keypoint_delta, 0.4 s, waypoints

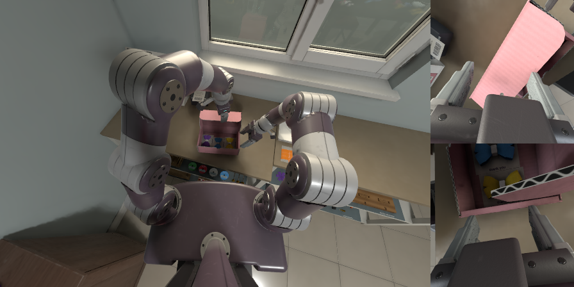R 154 683 413, -46 89 4, 8 -1 100, 78. L 27 510 461, 3 95 31, 27 29 -92, 84. Base. Camera 764, 0 87 49, 100 0 0

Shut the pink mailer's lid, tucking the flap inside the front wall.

R498506499501500495502501504 L501547508500501485498507495 B500500500
